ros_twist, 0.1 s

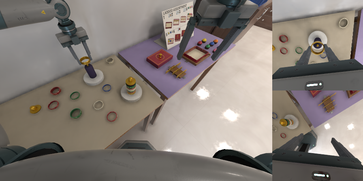R 470 -228 319, 0 0 -100, 0 -100 0, 128. L 612 332 169, 0 0 -100, 65 -76 0, 58. Base. Camera 127 3 570, 56 2 -83, 3 -100 0

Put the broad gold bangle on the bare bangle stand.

right_twist: {linear: {x: 0.000, y: 0.000, z: 0.000}, angular: {x: 0.00, y: 0.00, z: 0.00}}
right_gripper: {position: 0.128}
left_twist: {linear: {x: 0.000, y: -0.006, z: -0.061}, angular: {x: 0.00, y: 0.00, z: 0.00}}
left_gripper: {position: 0.046}
cmd_vel: {linear: {x: 0.000, y: 0.000}, angular: {z: 0.00}}
